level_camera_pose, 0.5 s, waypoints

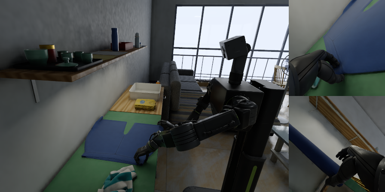R 149 723 1178, -89 43 14, -42 -90 7, 67, tips 13 -1 104, 18 78 105, 3 79 105, -10 79 102, -24 82 89. L 2 706 778, 0 100 0, 99 0 -15, 29, tips 13 -20 105, 18 -61 106, 3 -62 105, -10 -58 102, -23 -60 92. Base. Camera 1500, 1 35 94, 100 -2 0
R537681544411543514458410507067t500500500i500500500m500500500r500500500l500500500 L501676444500600500599500485029t500500500i500500500m500500500r500500500l500500500 B500500500

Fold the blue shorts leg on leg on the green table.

R539680544411543514458410507049t500509500i500490500m500490500r500490500l500487503 L501677444500600500599500485015t499491499i500511499m500502500r500510500l501511500
